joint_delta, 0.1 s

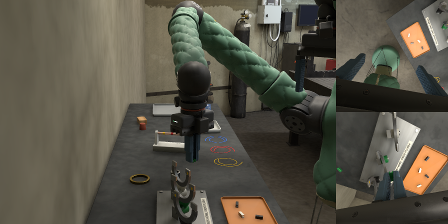R joints -30 136 36 117 -56 71 -35, 654 -278 178, -1 -1 -100, -99 15 1, 8. L joints 108 27 -63 111 -60 115 -85, 544 9 382, 0 0 -100, 0 -100 0, 110. Torso joints 500. Camera 1366 325 543, -69 -67 -25, -70 72 0

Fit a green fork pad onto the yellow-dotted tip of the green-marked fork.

R446510555470485512504492 L501500501500502500501500 T499
